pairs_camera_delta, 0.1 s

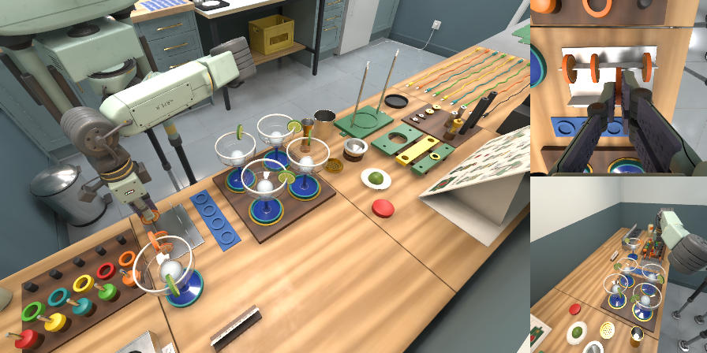R -289 87 606, 4 67 74, -57 -59 57, 6. Base. Camera 605, -5 -67 -74

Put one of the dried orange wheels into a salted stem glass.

position x=+35 y=-32 z=-21 rotation rx=+0.8 ry=+4.7 rz=+5.2 grip=+1 | base forward=+0 left=+0 turn_left=+0.0
